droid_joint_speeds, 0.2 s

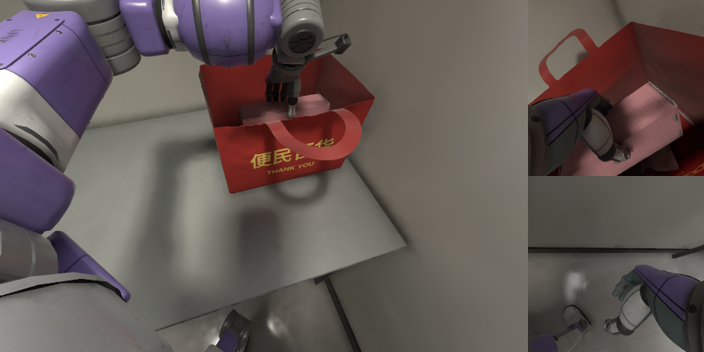R joints 2 47 -52 73 5 -20 140, 28 -304 437, -10 60 -80, 13 -78 -61, 45, tips 15 17 124, 21 77 125, 4 77 125, -13 77 122. L joints 120 46 -92 99 66 -91 99, 559 218 923, -16 -16 -97, -68 -70 23, 56, tips 15 -10 124, 21 -82 125, 4 -82 126, -13 -82 121. Torso joints 386. Base. Head 32 54. Camera 162 38 1255, 50 30 -81, 52 -85 0

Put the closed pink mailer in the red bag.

[0.00, 0.00, 0.00, 0.00, 0.00, 0.00, 0.00, 0.53, 0.000, 0.000, 0.000, 0.000, 0.000, 0.000, 0.000, 0.000, 0.000, 0.000, 0.000, 0.000, -0.01, 0.00, -0.06, -0.01, -0.02, 0.06, 0.03, 0.57, -0.007, 0.005, 0.000, 0.000, 0.000, 0.000, 0.000, 0.000, 0.000, 0.000, 0.000, 0.000, 0.000, 0.000, 0.000, 0.00, 0.00, 0.00]
